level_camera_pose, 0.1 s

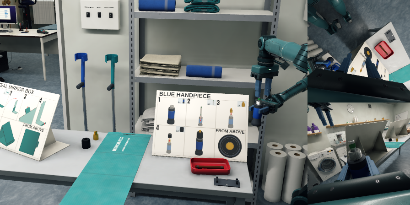R 516 598 1669, -72 0 -69, -69 0 72, 42. L 458 435 1420, 0 100 0, -87 0 -50, 42. Base. Camera 745, 0 32 95, 100 -1 0
R629649667428500431431500572042 L615609605500600500413500450042 B500500500

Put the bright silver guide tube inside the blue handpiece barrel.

R629649667428500431431500572032 B505485518
